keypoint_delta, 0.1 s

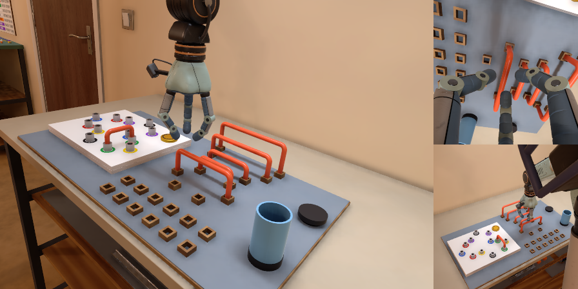R -42 237 589, 1 100 0, 84 -1 54, 31, tips 0 -24 146, 20 12 147, -21 12 146. Base. Camera 362, 4 40 91, 100 -9 0

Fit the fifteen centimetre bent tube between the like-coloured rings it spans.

R521508488502500492499500511t500500500i500500500m501499500 B500500500
